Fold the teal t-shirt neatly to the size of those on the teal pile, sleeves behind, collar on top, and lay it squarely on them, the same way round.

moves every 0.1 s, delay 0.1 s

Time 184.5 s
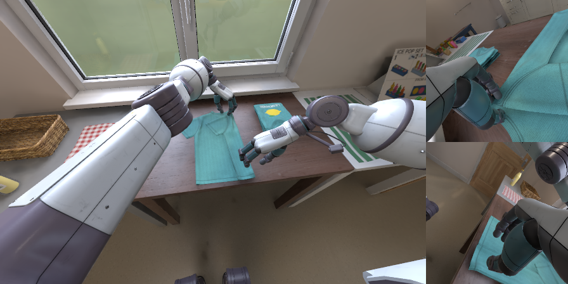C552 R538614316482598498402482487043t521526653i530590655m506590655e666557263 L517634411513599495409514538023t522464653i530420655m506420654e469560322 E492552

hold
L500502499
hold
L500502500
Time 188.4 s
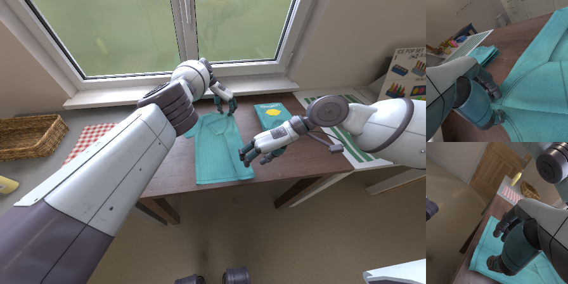C552 R538614316482598498402482487043t521526653i530590655m506590655e666556262 L517635411514599495408514538025t521465653i530420655m506419654e473559322 E492552

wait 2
L500501500
hold
L500502500
L501502500
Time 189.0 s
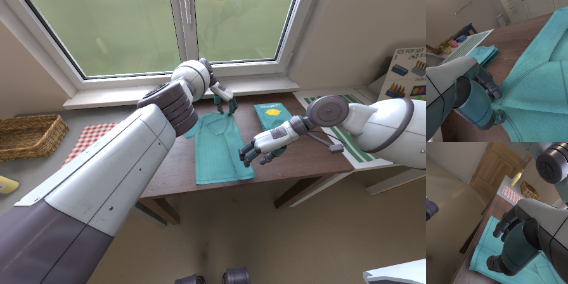C552 R538614316482598498402482487043t521526653i530590655m506590655e666556262 L517635411514599496408514538025t521465653i530420655m506419654e472560322 E492552

hold
L501503500
L500502500t500501501
hold
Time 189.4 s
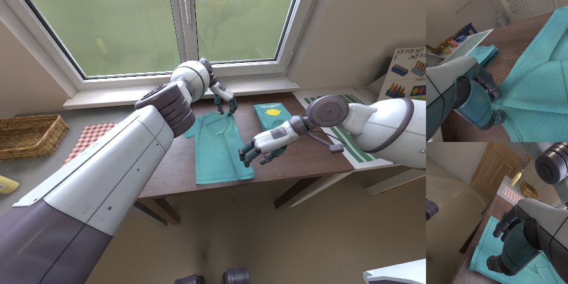C552 R538614316482598498402482487043t521526653i530590655m506590655e666556263 L517635411513599496408514538025t522464653i530420655m506419654e471561322 E492552

hold
hold
Lt499502500
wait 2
L501502501500500500500t499504500i500498500m500498500e491505499
L502502500m500499500e471514500
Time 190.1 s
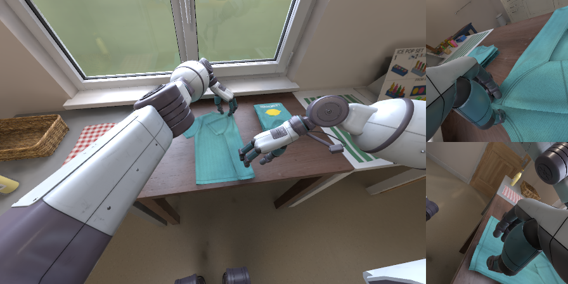C552 R538614316482598498402482487043t521526653i530590655m506590655e666556263 L517635411513599496408514538025t522465653i530420655m506419654e470561322 E492552

Re501498502 L502502498501499501500t499506500i500496500m500497500e468516500
L502502497t499504500i500498499m500499500e477512500
L503501498500499500500t500507501i500496500m500495500e489505498
L503502498500499501500t501501500i500498500m500498500e491503501
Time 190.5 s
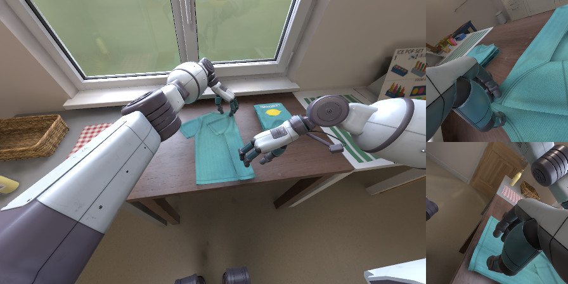C552 R538614316482598498402482487043t521526653i530590655m506590655e667556263 L518635410512599497408512537033t520470653i530417654m506417654e461565322 E492552

L503502499t502504500i500496500m500495500e493501500
L502502500500499501500t502501500i500498500m500498500e495500499
L503502499t502505500i500495500m500495500e496501499
L503501499500499501500t502503500m500497500e495501500
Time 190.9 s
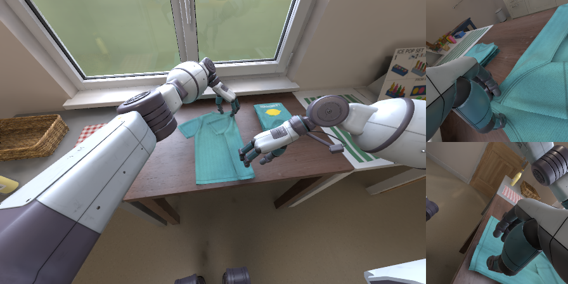C552 R538613316482598498402482487043t521526653i530590655m506590655e666556263 L519635410510600497407510536039t520473653i530413654m506413654e457566322 E492552

L503501499t502506500i500493500m500494500e495501499
L503501499501499501500t502504500i500495500e494500501
L503501499t502507500i500493500m501493500e495500500
L502501499i500494500m500497500e497500500
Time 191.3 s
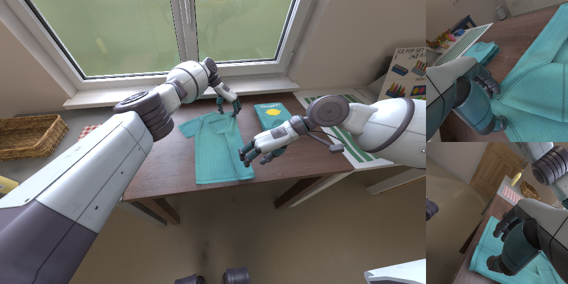C552 R538614316482598498402482487043t521526653i530590655m506590655e666556263 L520636410508600499407508535050t522477653i530407654m506407654e455566323 E492552

R500501500 L501501500500499500500m500499500e498501501
Lm500501500
L500501500500500500500t500496500i500502500
L500501500t500489500i500507500m500502500
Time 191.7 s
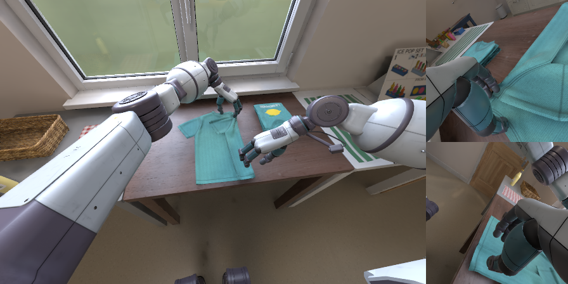C552 R538614316482598498402482487043t521526653i530590655m506590655e666556263 L521635410507600499406507534057t522480653i530402654m506405654e454566323 E492552

Lt500482498i500512499m500504499
Lt500482497i500511498m500505499
Lt500490498i500507499m500505499
Lt500498500m500504500
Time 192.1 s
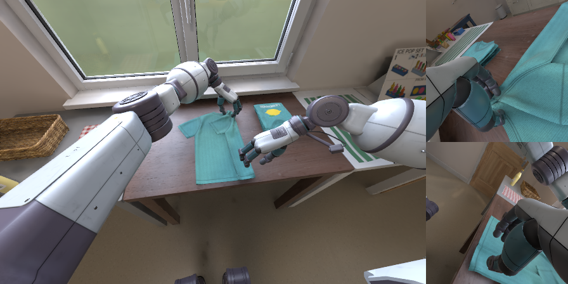C552 R538614316482598498402482487043t521526653i530590655m506590655e666556263 L521636409508600499406508535031t522463651i530414653m506409653e454566322 E492552

Lt500503502i500500501
Lt499505502i500499501m500501501
Lm500501501
Lm500502501
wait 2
Lt500502501
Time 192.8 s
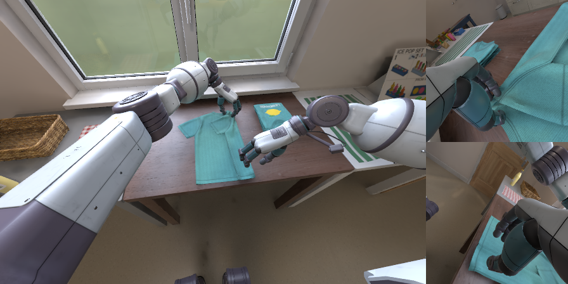C552 R538614316482598498402482487043t521526653i530590655m506590655e666556263 L521636410508600499407508535033t521467653i530414654m506414655e454566322 E492552

hold
hold
Lt500501500
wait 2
Lt500502500
Lt500504500i500499500m500499500
Lt500505500i500498500m500498500
Lt500505500i500497500
Lt500504501i500497501
Lt500504501
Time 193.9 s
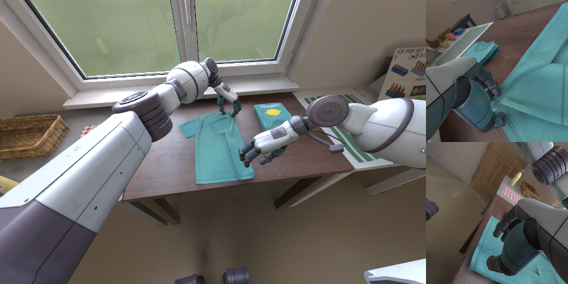C552 R538614316482598498402482487043t521526653i530590655m506590655e666556263 L521636410508600499406508535039t521471653i530412654m506412655e454566323 E492552

Lt500507501i500495501m500496500
Lt500507500
L500502500t501507500i500495500
hold
hold
